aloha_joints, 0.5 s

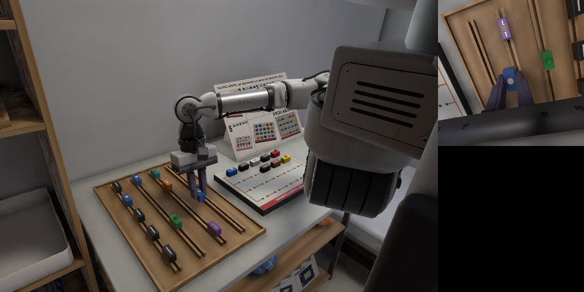R joints 60 93 -94 125 -79 89 -112, 589 19 87, -19 1 -98, 6 100 0, 17. Torso joints 599. Base. Camera 96 345 522, 70 -56 -45, -61 -79 2
[1.051, 1.632, -1.639, 2.190, -1.379, 1.551, -1.951, 0.15, 0.599, 0.000, 0.000, 0.000]

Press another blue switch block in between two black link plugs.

[1.226, 1.664, -1.583, 2.164, -1.304, 1.543, -1.780, 0.00, 0.599, 0.000, 0.000, 0.000]
